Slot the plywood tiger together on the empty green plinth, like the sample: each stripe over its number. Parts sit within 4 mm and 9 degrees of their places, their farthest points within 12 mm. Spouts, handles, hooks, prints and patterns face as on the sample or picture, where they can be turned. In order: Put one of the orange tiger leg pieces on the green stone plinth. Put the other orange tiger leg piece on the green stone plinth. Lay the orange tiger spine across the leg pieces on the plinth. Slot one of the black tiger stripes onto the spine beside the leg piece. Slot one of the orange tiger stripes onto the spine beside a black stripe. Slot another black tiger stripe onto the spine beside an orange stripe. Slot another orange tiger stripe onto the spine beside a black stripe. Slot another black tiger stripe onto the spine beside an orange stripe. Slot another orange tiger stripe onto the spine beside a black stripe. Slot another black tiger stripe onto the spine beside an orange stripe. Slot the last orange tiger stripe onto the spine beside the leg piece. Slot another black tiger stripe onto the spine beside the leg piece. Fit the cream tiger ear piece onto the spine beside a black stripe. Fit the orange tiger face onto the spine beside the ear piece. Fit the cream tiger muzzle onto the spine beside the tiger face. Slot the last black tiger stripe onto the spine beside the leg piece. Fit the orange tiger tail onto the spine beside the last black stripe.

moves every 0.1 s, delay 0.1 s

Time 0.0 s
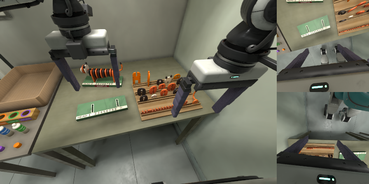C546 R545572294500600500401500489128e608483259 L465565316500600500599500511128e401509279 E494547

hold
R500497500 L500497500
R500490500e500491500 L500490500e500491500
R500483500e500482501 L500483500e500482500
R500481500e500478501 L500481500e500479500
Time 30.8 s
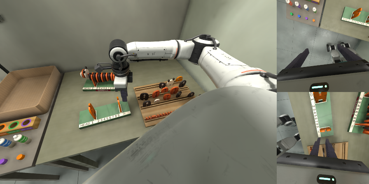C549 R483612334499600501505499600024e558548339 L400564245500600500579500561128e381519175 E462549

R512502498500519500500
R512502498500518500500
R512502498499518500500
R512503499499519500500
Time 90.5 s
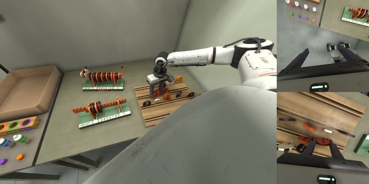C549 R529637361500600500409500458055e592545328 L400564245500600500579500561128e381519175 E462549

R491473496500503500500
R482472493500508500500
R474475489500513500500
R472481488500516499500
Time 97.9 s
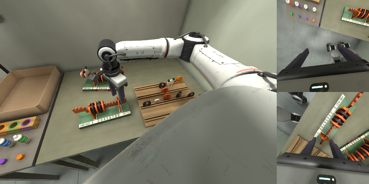C549 R476613335499600500425499566062e552546340 L400564245500600500579500561128e381519175 E462549

R523503504500482499500
R523503504500481499500
R522503504500481499500
R522503504500482499500
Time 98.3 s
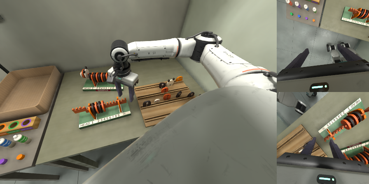C549 R486614337499600500409499542062e561545339 L400564245500600500579500561128e381519175 E462549

R522503504499482500500
R523504504499482500500
R523504504500482499500
R522504503500481499500
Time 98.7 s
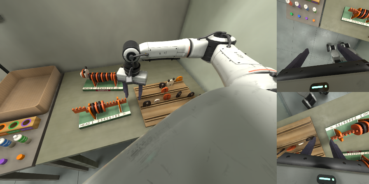C549 R496615338500600500401500515062e571545337 L400564245500600500579500561128e381519175 E462549

R522505504500481500500
R523506504500482500500
R524508504500482500500
R524512505500485499500
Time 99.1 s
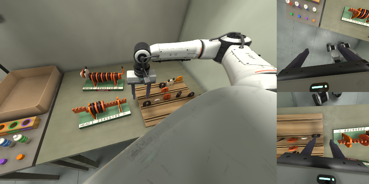C549 R506618340500600500401500487062e581544334 L400564245500600500579500561128e381519175 E462549

R523515505500489499500
R516515502500493500500
R507513501e504498498
R502507501e500499500
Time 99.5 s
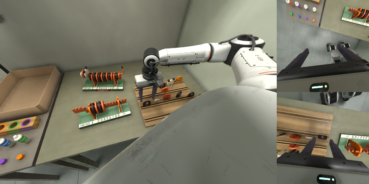C549 R513625341500600500403500475062e587544331 L400564245500600500579500561128e381519175 E462549

hold
hold
hold
hold
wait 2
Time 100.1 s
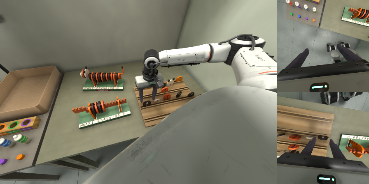C549 R513625341500600500403500476062e587544331 L400564245500600500579500561128e381519175 E462549

R500505500
R500512500
R500519499
R500522500
R500522500
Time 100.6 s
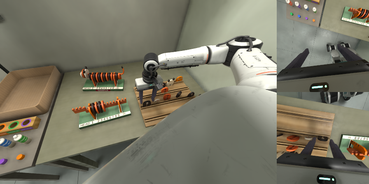C549 R513630341500600500403500476062e586546331 L400564245500600500579500561128e381519175 E462549

R501520500
R500515500
R500510500
hold
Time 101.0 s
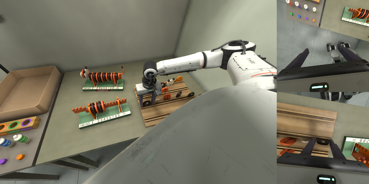C549 R513639341500600500403500476062e584549331 L400564245500600500579500561128e381519175 E462549

hold
R500500500500500500460
R500500500500500500460
R500500500500500500460
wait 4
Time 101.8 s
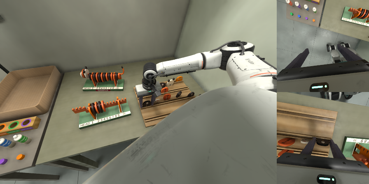C549 R513640341500600500403500476062e584549331 L400564245500600500579500561128e381519175 E462549

R500500500500500500490
R500500500500500500490
R500500500500500500490
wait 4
R500493500
R500485500
R497477500500502500500
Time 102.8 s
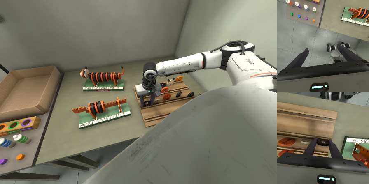C549 R514637341500600500403500476051e585548331 L400564245500600500579500561128e381519175 E462549

R492471499500504500500
R485470497500510500500
R478474496500515500500e482493509
R478480496500517500500
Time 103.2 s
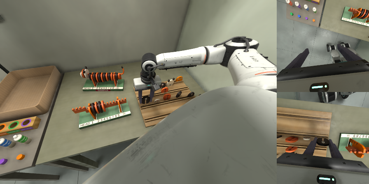C549 R509625340500600500401500487051e581545333 L400564245500600500579500561128e381519176 E462549

R479484497500518500500
R480486497500519500500
R480488496500518500500
R479488497500518501500
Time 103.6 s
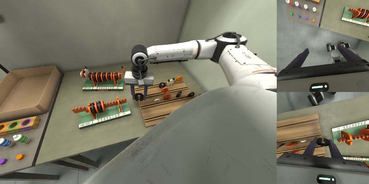C549 R499618339500600500401500515051e573544337 L400564245500600500579500561128e381519175 E462549

R479488497500518501500
R479489496500518500500
R478490496500518500500
R477490496500518500500
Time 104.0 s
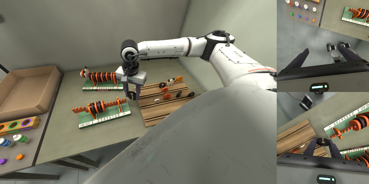C549 R490613337500600500409500542051e564544339 L400564245500600500579500561128e381519176 E462549

R478490497500518500500
R478490497500519501500
R479490496500519501500
R478491496500518500500
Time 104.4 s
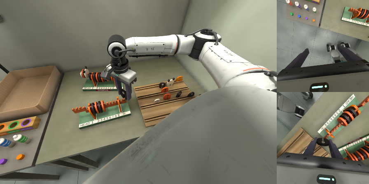C549 R480608336500600500425500566051e554543340 L400564245500600500579500561128e381519176 E462549

R477492496500518500500
R477492496501518500500
R477493497501518501500
R475495496500518501500
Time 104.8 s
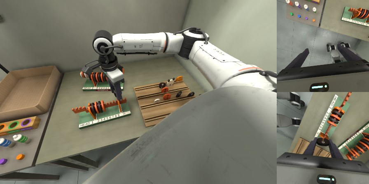C549 R470605334500600501446500584051e543542340 L400564245500600500579500561128e381519176 E462549

R473498495500517500500
R474505495501514500500
R478512497501509501500
R487515498500505501500
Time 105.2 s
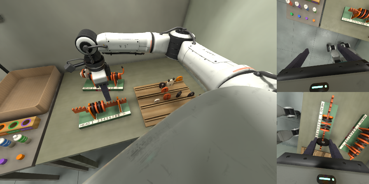C549 R459605332500600501468499595051e532543338 L400564245500600500579500561128e381519176 E462549

R495513499
R499507500
hold
R500500500
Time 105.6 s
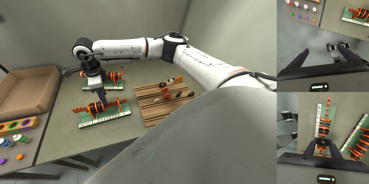C549 R456610332500600501470499595051e531545337 L400564245500600500579500561128e381519175 E462549

hold
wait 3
R499506500
R499512500
R499517500
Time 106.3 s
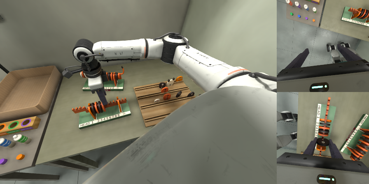C549 R456612332499600501470499595051e531546337 L400564245500600500579500561128e381519175 E462549

R500520500
R500521499
R501521500
R501523500
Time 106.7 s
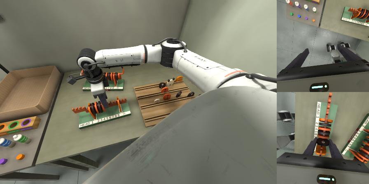C549 R456621332499600501470499595051e531550337 L400564245500600500579500561128e381519176 E462549

R501522500
R501519500
R501515500
R501509500
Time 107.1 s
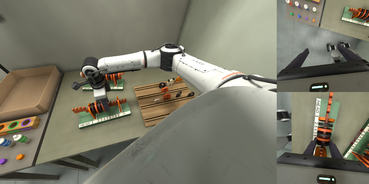C549 R456628332499600501470499595051e531553336 L400564245500600500579500561128e381519176 E462549

hold
hold
R501502500500500499510
R501500500
hold
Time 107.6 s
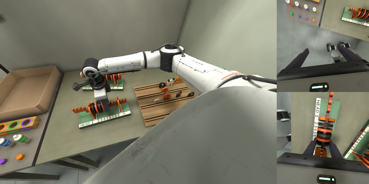C549 R456628332500600501470499595051e531553336 L400564245500600500579500561128e381519176 E462549

hold
hold
hold
hold
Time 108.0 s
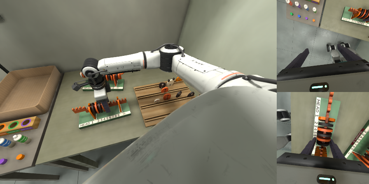C549 R456628332500600501470499595061e531553336 L400564245500600500579500561128e381519176 E462549

hold
R500493500
R500484500
R500475500
R501470500500500500497
R503472501
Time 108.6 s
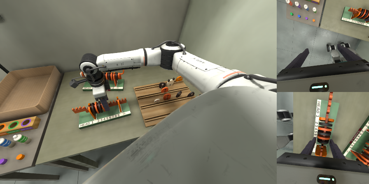C549 R456620332500600501470499595061e531549337 L400564245500600500579500561128e381519176 E462549

R508478502
R521487506500496500500e521491506
R533493509500492500500e533493507
R540500511499488500500e540495506
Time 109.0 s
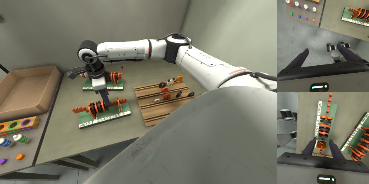C549 R461612333499600501468499595058e536545338 L400564245500600500579500561128e381519176 E462549

R541504511499484499500e539500503
R538505510500482499500e537499501
R536505510500482499500e535498499
R536505509499482499500
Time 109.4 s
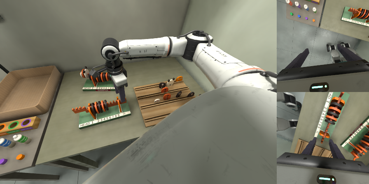C549 R480613338499600501444499583058e558544340 L400564245500600500579500561128e381519175 E462549

R535505509499482500503
R535505509500481500500
R535504510500481499500
R535505510500482499500
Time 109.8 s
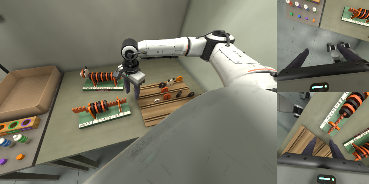C549 R496615342499600501423499564058e573544337 L400564245500600500579500561128e381519175 E462549

R535505510500482500500
R535505509500482500500
R535505509500482499500
R535505510500481499500
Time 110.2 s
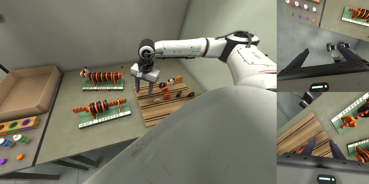C549 R512617346499600501408499540061e587542331 L400564245500600500579500561128e381519175 E462549

R536505510500481499500
R536505509500482499497
R535505509500482500500
R538506510500483500500
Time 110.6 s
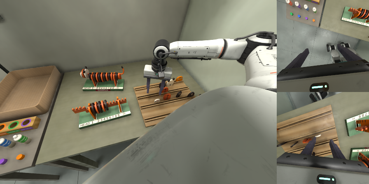C549 R528619351500600500401500512060e599540324 L400564245500600500579500561128e381519175 E462549

R540507511500485499500
R536508511500489499500
R529510509500493500500
R519510505500497500500
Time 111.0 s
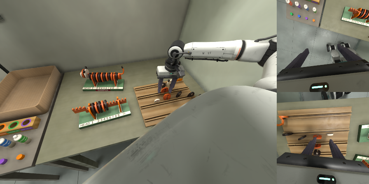C549 R544623355500600500400500492058e607538316 L400564245500600500579500561128e381519175 E462549

R510509502
R503505501
R501502501
hold
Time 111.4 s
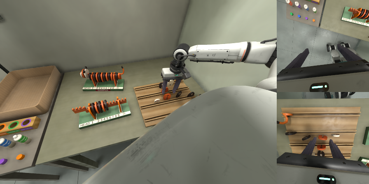C549 R548626356500600500400500491058e608538315 L400564245500600500579500561128e381519175 E462549

hold
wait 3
R500505500
R500511500
R500518500
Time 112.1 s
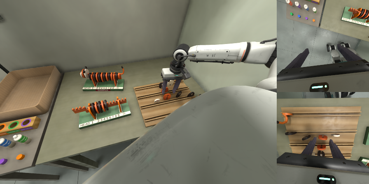C549 R548627356500600500400500491058e607538316 L400564245500600500579500561128e381519176 E462549

R500522500
R500521500
R500518500
R500514500
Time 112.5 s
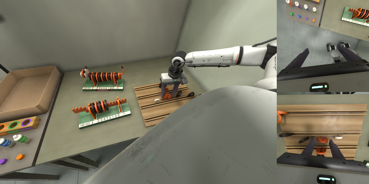C549 R548636356500600500400500491058e605540318 L400564245500600500579500561128e381519175 E462549

R500509499
R500504500
hold
hold
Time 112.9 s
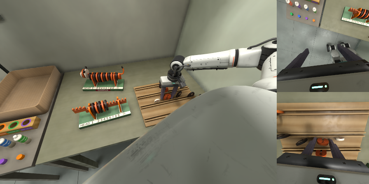C549 R548640356500600500400500491058e605541318 L400564245500600500579500561128e381519175 E462549

R500500500500500500460
R500500500500500500460
R500500500500500500460
hold
R500500500500500500460
R500500500500500500490
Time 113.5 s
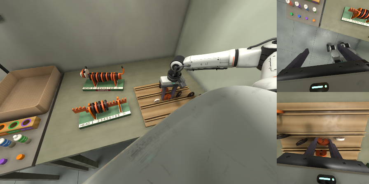C549 R548640356500600500400500491047e605541318 L400564245500600500579500561128e381519175 E462549

R500500500500500500490
R500500500500500500490
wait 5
R500493500
R499486500
R497478499
R492473497500502500500
R480472494500506500500
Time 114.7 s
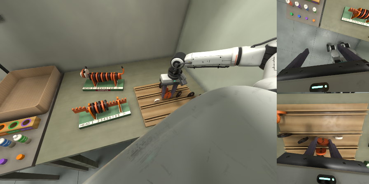C549 R547632356500600501400500492047e606539317 L400564245500600500579500561128e381519175 E462549

R468474492499511500500
R464480491499515500500e482502517
R465486491500517500500
R466489490500517500500
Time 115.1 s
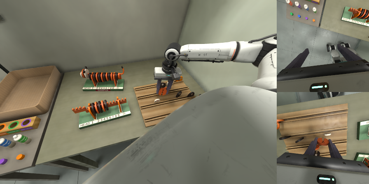C549 R533622353500600500401500510047e600540323 L400564245500600500579500561128e381519175 E462549

R466492490500518500500
R466493491500518500500
R466493491500517501500
R466493491500518501500
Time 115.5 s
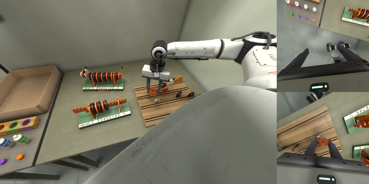C549 R518618348501600500407500536047e589542330 L400564245500600500579500561128e381519175 E462549

R466493491500518501500
R466493491500518501500e470499513
R467493491500518500500e468499512
R466493492500518500500
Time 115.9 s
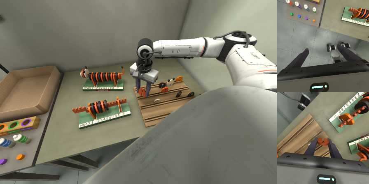C549 R503615344500600500420500561047e576542336 L400564245500600500579500561128e381519176 E462549

R466494491500518501500
R466493491500518501500
R466493491500518500500
R466493491500518500500
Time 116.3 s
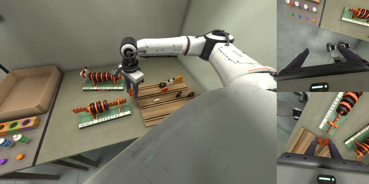C549 R488612340500600500440500580047e561544339 L400564245500600500579500561128e381519175 E462549

R466493491501517501500
R463493490501516501500
R461493490500515500500
R464496491500510500500
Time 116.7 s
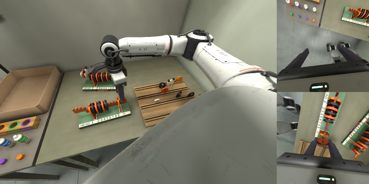C549 R472609336500600500463500593047e544544340 L400564245500600500579500561128e381519176 E462549

R471500492500505501500
R482504495
R490506497
R495505499
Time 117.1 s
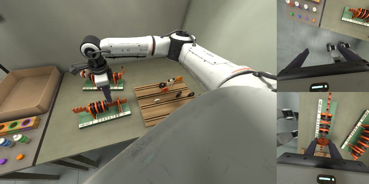C549 R461610333500600500470500595047e536545338 L400564245500600500579500561128e381519176 E462549

hold
R501500500500501500500
hold
hold
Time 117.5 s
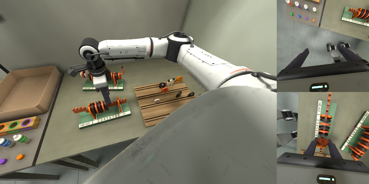C549 R460611333499600500471500596047e536545338 L400564245500600500579500561128e381519175 E462549

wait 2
R500505500
R500511500500500499500
R500516500
R500519500
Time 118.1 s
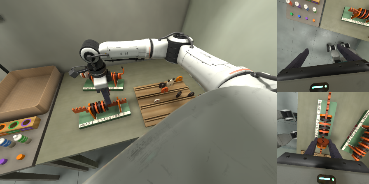C549 R460614333500600500471500596047e535547338 L400564245500600500579500561128e381519175 E462549

R500520500
R500520500
R500522500
R500521500
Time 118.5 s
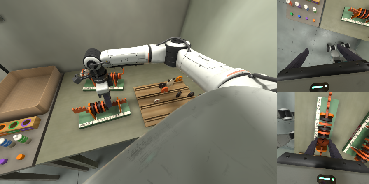C549 R460622333500600500471500596047e535551337 L400564245500600500579500561128e381519176 E462549

R501518500
R501514500
R501509500
hold
